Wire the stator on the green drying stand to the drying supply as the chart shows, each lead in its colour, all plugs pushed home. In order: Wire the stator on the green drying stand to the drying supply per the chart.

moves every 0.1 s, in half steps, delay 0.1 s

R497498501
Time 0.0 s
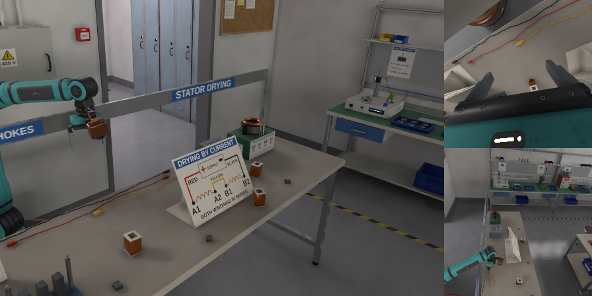C523 R375651593500600500582500557110

E491509
E473530
E453551
E446558
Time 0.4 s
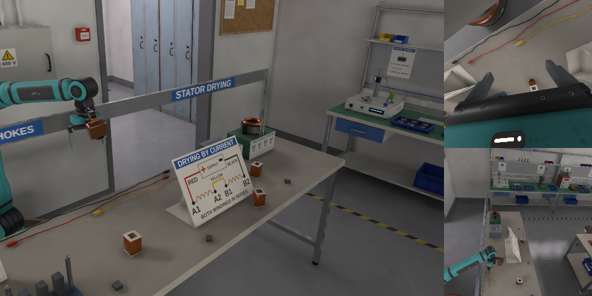C523 R375651593500600500582500557110

E459545
hold
hold
hold
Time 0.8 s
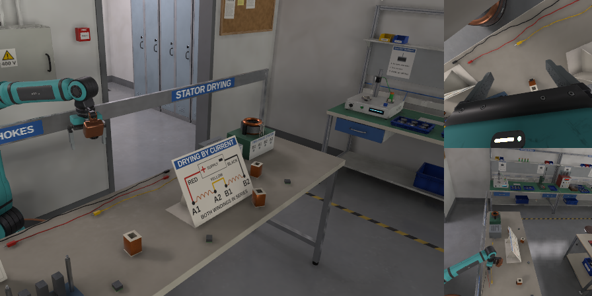C523 R375651593500600500582500557110

hold
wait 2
R492482502496494495500
R485464504491488492500
R475438507485480487500
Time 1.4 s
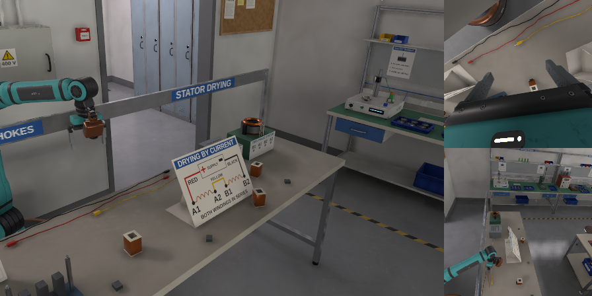C523 R375651593500600500582500558110

R471422509482474484500
R470412509481470482500
R471410509480468480500
R469408512480468478500
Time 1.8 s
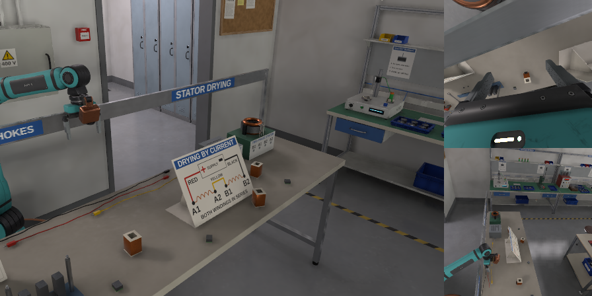C523 R371639595510599491572500569110

R470406512481468477500
R469404513483468475500
R470406513485468474500
R470406513484468474500
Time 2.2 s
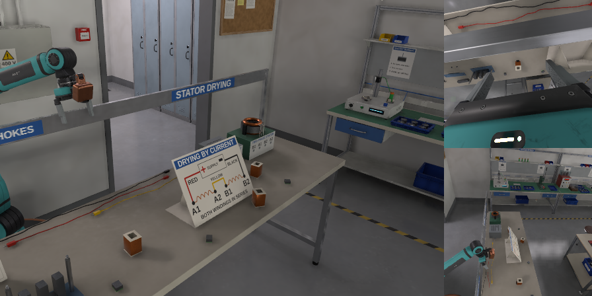C523 R366623597525595483557500582110

R469406515486468474500
R472408516488470475500
R474414515489472474500
R480430513491476480500
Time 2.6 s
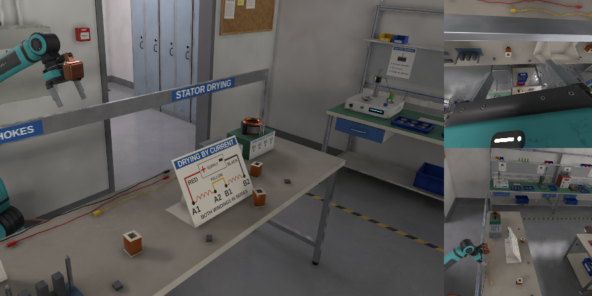C523 R361606599544588482540499592110

R482448509494482483500
R490470508497490491500
R495484504
hold
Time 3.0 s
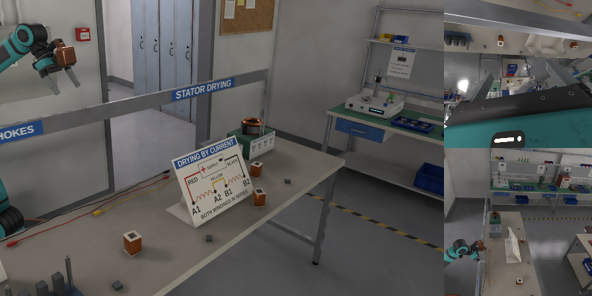C523 R358596601555582484529500596110

hold
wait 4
R497498503
hold
hold
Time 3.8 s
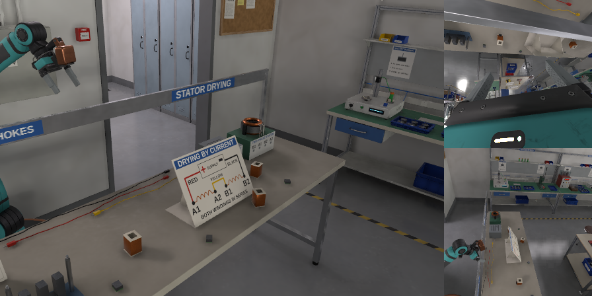C523 R358596601555582484528500596110

B500501500
B499505500
B497511500
R499498504 B495518500
